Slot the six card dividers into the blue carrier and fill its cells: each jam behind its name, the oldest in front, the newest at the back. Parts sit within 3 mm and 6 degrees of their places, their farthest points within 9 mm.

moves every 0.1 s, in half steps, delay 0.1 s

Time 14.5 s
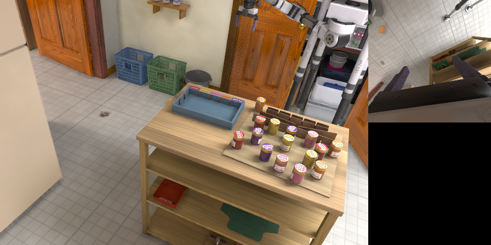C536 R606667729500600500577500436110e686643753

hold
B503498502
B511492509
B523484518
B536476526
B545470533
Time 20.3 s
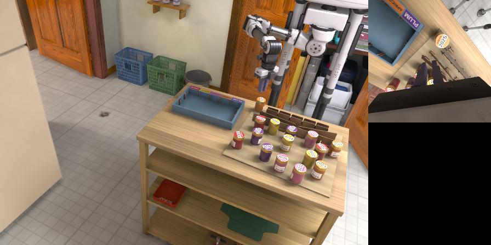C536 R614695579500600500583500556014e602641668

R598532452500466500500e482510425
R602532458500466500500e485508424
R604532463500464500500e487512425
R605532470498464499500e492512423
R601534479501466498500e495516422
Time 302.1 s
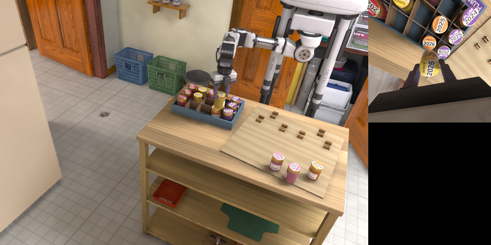C536 R550692564500600500594500535048e580651648

R407498571
R410496568
R423504559
R437514548
R462520528e499506502
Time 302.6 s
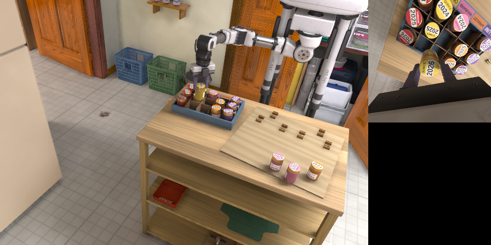C536 R528693581500600500594500535048e581652652

R482520514e499504502
R496512503e502502505
hold
hold
hold
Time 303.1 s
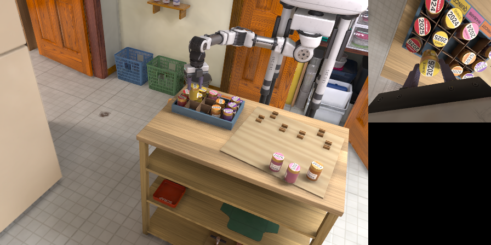C536 R524696583500600500594500535048e581652652

R500498500
R500512500
R500534500
R500560500
R500576500
R500578500e503536508
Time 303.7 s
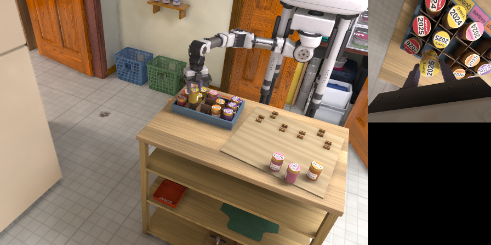C536 R524705583500600500594500535048e581658653

R500568500e501530503
R500546500e500520500
R500528500e499514497
R500510500500500500519
hold
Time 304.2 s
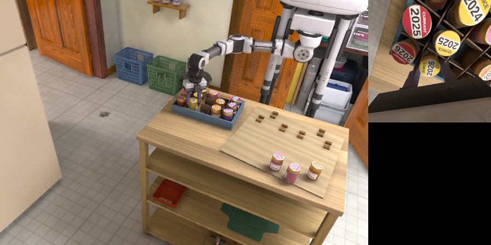C536 R524718583500600500594500535048e581663653

hold
hold
hold
hold
hold
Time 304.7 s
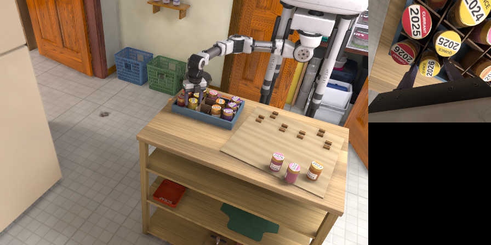C536 R524718583500600500594500535067e581663653

hold
R500484500
R504468497
R515454483
R531454464
R552468441e495482482
R567486424e495490473
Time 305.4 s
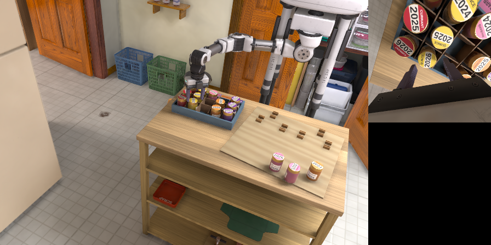C536 R528709579500600500594500535067e580659651

R576496414e493496463
R578496411e494500457
R580496412e495500451
R580498412e494500446
R579498413e497500441
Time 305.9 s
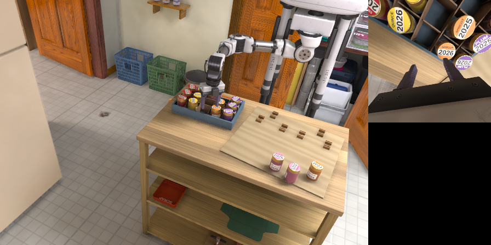C536 R547708558500600500594500535067e579659640

R577498413e499500437
R578496411e502498435
R578496411e504498427
R579498413e507500424
R579498413e512494424
